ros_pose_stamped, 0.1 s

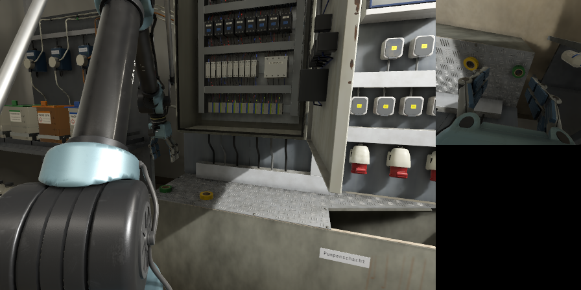R 514 791 719, 16 15 -98, -65 76 1, 88. Camera 291 -285 973, 40 90 -18, 91 -41 1
pose: {position: {x: 0.5140, y: 0.7909, z: 0.7192}, orientation: {x: -0.345, y: 0.932, z: 0.042, w: 0.102}}
gripper: {position: 0.0878}

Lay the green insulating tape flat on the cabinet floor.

pose: {position: {x: 0.5089, y: 0.8307, z: 0.6834}, orientation: {x: -0.365, y: 0.924, z: 0.046, w: 0.107}}
